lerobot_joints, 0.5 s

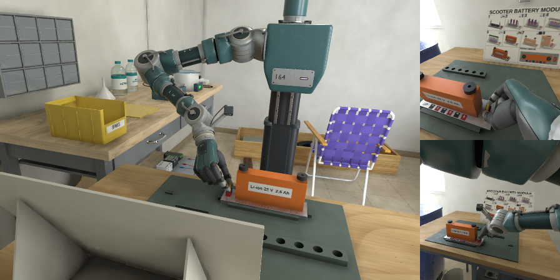R joints 45 71 -83 125 17 -28 102, 431 -110 866, 2 60 -80, 100 -3 0, 4, tips 15 33 124, 15 61 126, 7 45 63, -10 43 56, -22 41 51. Torso joints 723. Base. Camera 1102 28 1250, -90 -26 -35, -29 96 4
{"j1.pos": 45.3, "j2.pos": 70.8, "j3.pos": -83.3, "j4.pos": 124.9, "j5.pos": 16.5, "j6.pos": -27.8, "j7.pos": 102.4, "grip.pos": 5, "thumb_x.pos": 15.1, "thumb_y.pos": 33.2, "thumb_z.pos": 123.8, "index_x.pos": 15.4, "index_y.pos": 60.6, "index_z.pos": 126.0, "middle_x.pos": 6.9, "middle_y.pos": 44.7, "middle_z.pos": 62.8, "ring_x.pos": -10.2, "ring_y.pos": 42.6, "ring_z.pos": 55.8, "little_x.pos": -21.8, "little_y.pos": 41.4, "little_z.pos": 51.1, "t1.pos": 722.7, "forward.pos": 0.0, "left.pos": 0.0, "turn_left.pos": 0.0}

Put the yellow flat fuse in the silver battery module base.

{"j1.pos": 45.2, "j2.pos": 70.6, "j3.pos": -83.4, "j4.pos": 124.8, "j5.pos": 16.5, "j6.pos": -27.9, "j7.pos": 102.4, "grip.pos": 8, "thumb_x.pos": 15.5, "thumb_y.pos": 30.4, "thumb_z.pos": 124.1, "index_x.pos": 15.1, "index_y.pos": 62.2, "index_z.pos": 126.3, "middle_x.pos": 6.8, "middle_y.pos": 44.8, "middle_z.pos": 62.8, "ring_x.pos": -10.5, "ring_y.pos": 43.0, "ring_z.pos": 55.6, "little_x.pos": -21.4, "little_y.pos": 41.3, "little_z.pos": 51.0, "t1.pos": 722.6, "forward.pos": 0.1, "left.pos": -0.1, "turn_left.pos": 0.0}
